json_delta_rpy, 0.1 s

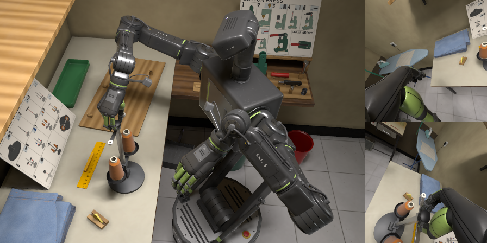R 457 -104 358, 1 -1 -100, 80 60 0, 22, tips 15 27 124, 24 63 125, 6 65 126, -10 42 57, -22 41 51. L 342 257 447, -1 -1 -100, -100 0 1, 96, tips 15 12 123, 21 -106 124, 4 -106 125, -13 -107 122, -28 -104 102. Base. Camera 633 724 1311, -31 -58 -75, -89 45 2

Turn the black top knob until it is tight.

{"right": {"rotation": {"roll": 0.2, "pitch": -0.2, "yaw": -11.3}, "grip": 0.08}}
